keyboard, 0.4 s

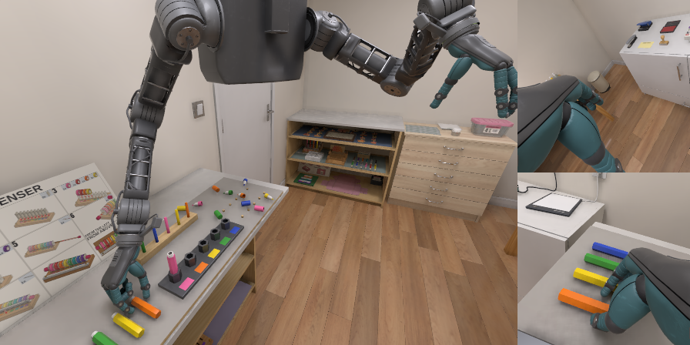R -309 537 385, 34 92 -18, -44 -1 -90, 16, tips 15 25 125, 15 69 126, 6 44 74, -10 41 66. L 436 93 499, 0 100 0, -56 0 83, 96, tips 15 12 123, 21 -106 124, 4 -106 125, -13 -107 122. Base. Camera 570, -1 43 90, 100 1 0

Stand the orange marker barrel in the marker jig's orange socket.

R> f6 x1
